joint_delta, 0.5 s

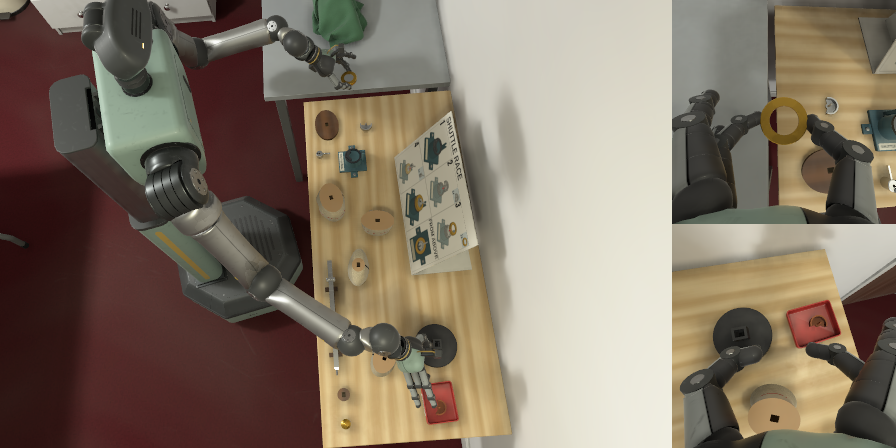R joints 16 26 46 75 -34 -65 97, 541 -724 137, 48 -35 -80, -39 -91 16, 45, tips 0 -32 129, 23 103 129, 0 31 130, -23 103 129. L joints 6 28 -4 107 -52 -49 144, 603 243 130, 65 -21 -73, -30 -95 0, 46, tips 0 33 144, 23 -78 145, 0 -31 146, -23 -78 145. Torso joints 797. Base. Camera 316 -778 1548, 7 35 -94, 96 -28 -4

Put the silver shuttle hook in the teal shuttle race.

R501505496489505507497501t500500500i500500500m500500500r500500500 L503497496501501494500486t500467487i500500500m500547477r500500500 B496555500
